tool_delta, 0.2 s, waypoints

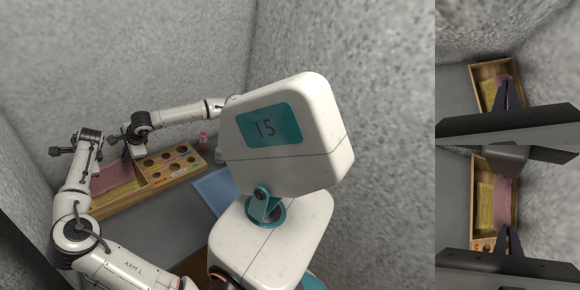R -328 688 686, -44 86 26, -41 -45 79, 7. L -451 688 598, -44 86 25, -42 -44 79, 4. Base. Camera 1666, 3 66 75, 100 -4 0

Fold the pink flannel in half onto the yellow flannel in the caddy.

R497505518496500500499 L497506519495500500496 B500500500
